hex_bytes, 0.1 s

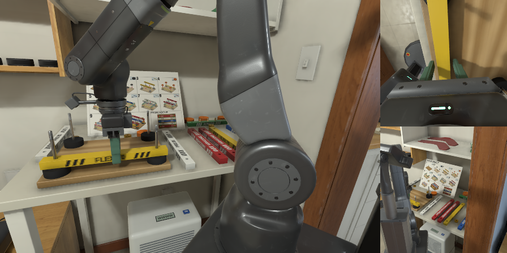R -192 232 455, 0 100 0, -34 0 94, 46. Base. Camera 286, 1 30 95, 100 -4 0

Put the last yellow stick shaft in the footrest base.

7FE8077AE800800800942800800800
